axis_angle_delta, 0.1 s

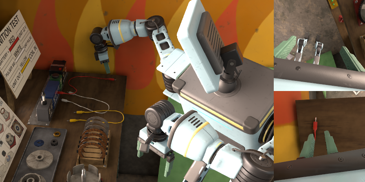R -7 -746 900, -21 16 -96, 60 80 0, 26. L 431 -39 1034, 0 0 -100, 0 -100 0, 110. Base. Camera 1122 470 1902, -62 -55 -56, -69 72 7

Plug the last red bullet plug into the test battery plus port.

right position: -1.9 0.2 -1.0; rotation: 0.00 0.00 -1.00 9.6
left position: 0.0 0.0 0.0
